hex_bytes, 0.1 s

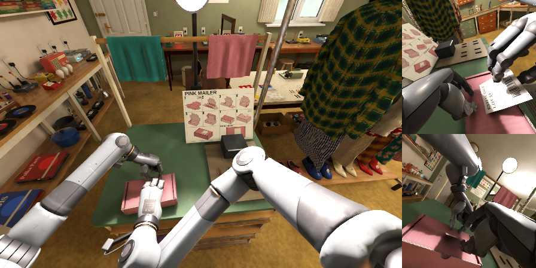R -180 538 257, -11 81 58, 3 -58 82, 30, tips 17 22 123, 25 68 125, 6 68 124, -15 69 121. L -201 583 344, 7 94 -33, -92 -6 -39, 6, tips 19 -31 122, 25 -62 124, 6 -44 69, -13 -41 61. Base. Head -6 43. Camera 1454, 0 68 73, 100 0 0

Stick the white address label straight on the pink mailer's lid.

7A880677D8358177D9B5E8008008008008008008008008008008008008007FE806800800800DEA800800800800800800800800800800800800800800800800800
